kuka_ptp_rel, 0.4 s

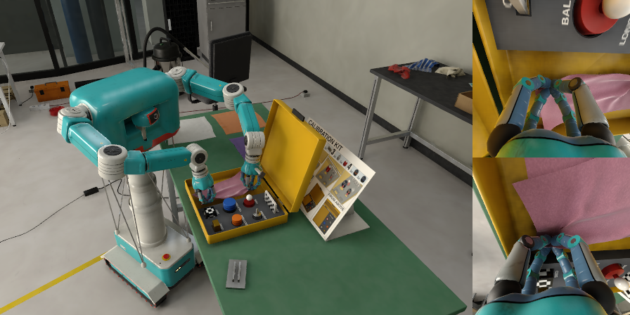R joints 85 29 -81 81 81 -74 53, 517 -47 27, 13 6 -99, 94 30 15, 6, tips 0 -9 123, 8 0 121, 0 10 123, -9 0 122. L joints 88 29 -88 52 -75 70 -34, 601 121 29, 2 -15 -99, 31 -94 15, 1, tips 0 7 120, 9 0 121, 0 -7 120, -4 0 119. Torso joints 383. Base. Camera 1292 -799 952, -53 64 -56, 77 63 -1

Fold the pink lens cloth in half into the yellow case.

R: PTP_REL {A1 -0.07, A2 0.09, A3 -0.02, A4 0.06, A5 -0.04, A6 0.04, A7 -0.03}
R: GRIP(13.6)
R: SET_thumb({thumb_x 0.0, thumb_y -18.3, thumb_z 9.1})
R: SET_index({index_x 23.1, index_y 0.0, index_z 13.1})
R: SET_middle({middle_x 0.0, middle_y 24.2, middle_z 14.2})
R: SET_ring({ring_x -24.9, ring_y 0.0, ring_z 14.4})
L: PTP_REL {A1 0.03, A2 -0.17, A3 0.05, A4 -0.41, A5 0.06, A6 0.11, A7 -0.23}
L: GRIP(0.8)
L: SET_thumb({thumb_x 0.0, thumb_y 12.7, thumb_z 6.6})
L: SET_index({index_x 18.1, index_y 0.0, index_z 10.4})
L: SET_middle({middle_x 0.0, middle_y -17.2, middle_z 10.3})
L: SET_ring({ring_x -17.0, ring_y 0.0, ring_z 9.3})
